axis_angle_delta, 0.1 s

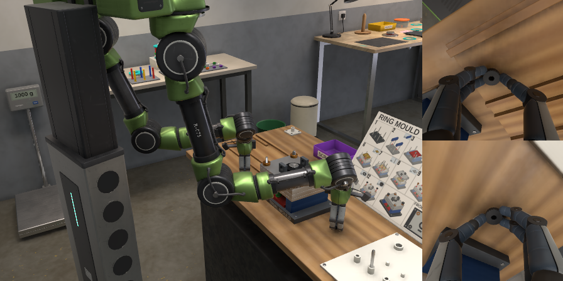R 452 -461 839, 0 0 -100, -91 -42 0, 20, tips 0 -18 145, 12 19 146, -12 18 146. L 486 -24 841, -1 0 -100, 71 70 0, 21, tips 0 19 145, 12 -18 146, -12 -20 146. Base. Camera -516 -1028 1611, 59 70 -41, 75 -66 -5

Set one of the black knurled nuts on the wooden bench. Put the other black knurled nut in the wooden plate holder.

right position: 0.0 0.0 0.1; gripper: 2.1; thumb: 0.0 -0.2 0.0; index: 0.0 0.2 0.0; middle: 0.0 0.2 0.0
left position: 0.0 0.0 0.2; gripper: 2.2; thumb: 0.0 0.1 0.0; index: 0.0 -0.2 0.0; middle: 0.0 -0.2 0.0
base: 0.0 0.0 0.0
